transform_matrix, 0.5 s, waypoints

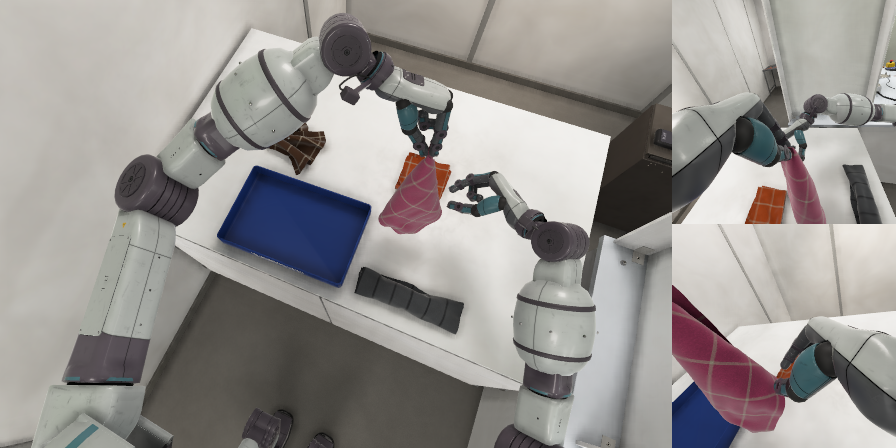R 873 -138 995, -19 78 -59, 97 24 1, 10, tips 22 37 153, 23 79 155, 9 54 93. L 834 -40 1205, -22 -35 -91, -49 85 -21, 0, tips 21 -50 154, 26 -67 156, 9 -56 78. Base. Camera 404 -83 1847, 30 20 -93, 45 -89 -4
right matrix: -0.150 0.971 -0.186 0.873 0.573 0.239 0.784 -0.138 0.806 0.011 -0.592 0.995; gripper: 0.010; thumb: 0.022 0.037 0.153; index: 0.023 0.079 0.155; middle: 0.009 0.054 0.093
left matrix: -0.841 -0.493 -0.223 0.834 -0.403 0.845 -0.352 -0.040 0.362 -0.206 -0.909 1.205; gripper: 0.000; thumb: 0.021 -0.050 0.154; index: 0.026 -0.067 0.156; middle: 0.009 -0.056 0.078
base: 0.000 0.000 0.000

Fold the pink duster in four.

right matrix: -0.272 0.906 -0.324 0.879 0.558 0.422 0.714 -0.134 0.784 0.014 -0.620 1.003; gripper: 0.009; thumb: 0.022 0.036 0.154; middle: 0.009 0.055 0.094
left matrix: -0.904 -0.316 -0.288 0.828 -0.228 0.926 -0.300 -0.040 0.362 -0.205 -0.909 1.206; thumb: 0.023 -0.071 0.146; index: 0.028 -0.047 0.148
